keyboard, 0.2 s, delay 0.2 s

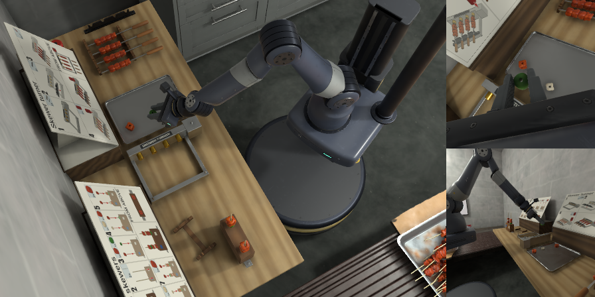R -210 1443 741, -71 67 21, 28 0 96, 23. Base. Camera 1621, 1 92 39, 100 -2 0

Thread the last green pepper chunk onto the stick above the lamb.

> d28 r14 s34 q4 x6
